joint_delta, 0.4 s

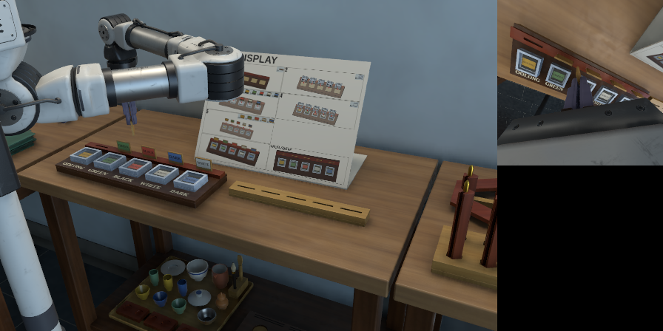R joints 41 88 -84 127 92 -96 38, 595 147 935, 0 0 -100, 74 -67 0, 3. Torso joints 648. Base. Camera -128 -781 1377, 70 54 -46, 59 -80 -4

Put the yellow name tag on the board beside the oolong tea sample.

R334503487427489513275497 T491 B500500500
